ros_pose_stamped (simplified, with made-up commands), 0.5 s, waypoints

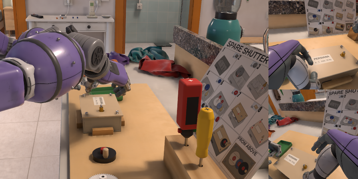R 499 -82 158, -21 64 -74, 96 28 -2, 61, tips 15 9 124, 21 84 125, 4 85 125, -12 85 122. L 458 100 82, 1 -57 -82, -100 0 0, 10, tips 17 -29 106, 18 -65 108, 6 -43 74, -10 -40 66. Base. Camera 414 -905 445, 19 92 -33, 98 -19 3
right_pose: {position: {x: 0.4988, y: -0.0822, z: 0.1575}, orientation: {x: -0.562, y: -0.744, z: -0.207, w: 0.295}}
right_gripper: {position: 0.0608}
right_thumb: {thumb_x: 0.0154, thumb_y: 0.0087, thumb_z: 0.1239}
right_index: {index_x: 0.0208, index_y: 0.0842, index_z: 0.1254}
right_middle: {middle_x: 0.0037, middle_y: 0.0847, middle_z: 0.1249}
right_ring: {ring_x: -0.0122, ring_y: 0.0847, ring_z: 0.1217}
left_pose: {position: {x: 0.4577, y: 0.0996, z: 0.0824}, orientation: {x: 0.675, y: -0.674, z: 0.215, w: 0.211}}
left_gripper: {position: 0.0105}
left_thumb: {thumb_x: 0.0174, thumb_y: -0.0287, thumb_z: 0.1064}
left_index: {index_x: 0.0177, index_y: -0.0649, index_z: 0.1081}
left_middle: {middle_x: 0.0063, middle_y: -0.0434, middle_z: 0.0742}
left_ring: {ring_x: -0.0098, ring_y: -0.0402, ring_z: 0.0658}
base: {forward: 0.0000, left: 0.0000, turn_left: 0.000}

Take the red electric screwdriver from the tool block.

right_pose: {position: {x: 0.5341, y: -0.1430, z: 0.2101}, orientation: {x: -0.646, y: -0.741, z: -0.106, w: 0.151}}
right_index: {index_x: 0.0208, index_y: 0.0841, index_z: 0.1254}
right_middle: {middle_x: 0.0037, middle_y: 0.0848, middle_z: 0.1249}
right_ring: {ring_x: -0.0122, ring_y: 0.0844, ring_z: 0.1217}
left_pose: {position: {x: 0.4707, y: 0.1541, z: 0.1539}, orientation: {x: 0.657, y: -0.658, z: 0.260, w: 0.263}}
left_gripper: {position: 0.0107}
left_thumb: {thumb_x: 0.0173, thumb_y: -0.0285, thumb_z: 0.1065}
left_index: {index_x: 0.0177, index_y: -0.0648, index_z: 0.1080}
left_middle: {middle_x: 0.0062, middle_y: -0.0435, middle_z: 0.0736}
left_ring: {ring_x: -0.0098, ring_y: -0.0401, ring_z: 0.0657}
base: {forward: -0.0002, left: 0.0000, turn_left: 0.000}
